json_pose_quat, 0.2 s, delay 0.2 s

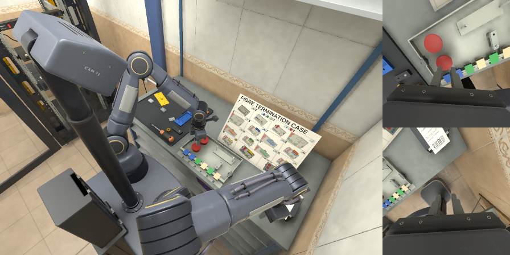R 242 -400 251, 0 0 -100, -50 -86 0, 26. L 398 17 92, -1 0 -100, -51 -86 1, 21. Base. Camera -74 -364 902, 48 44 -76, 69 -72 2
{"right": {"position": [0.242, -0.400, 0.251], "rotation": [0.000, -0.966, 0.260, 0.000], "gripper": 0.026}, "left": {"position": [0.398, 0.017, 0.092], "rotation": [0.003, 0.964, -0.266, -0.003], "gripper": 0.021}, "base": [0.000, 0.000, 0.000]}

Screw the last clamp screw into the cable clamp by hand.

{"right": {"rotation": [-0.001, -0.966, 0.260, -0.001]}, "left": {"position": [0.407, 0.102, 0.092], "rotation": [0.000, 0.993, -0.120, -0.004]}, "base": [0.000, 0.000, 0.001]}
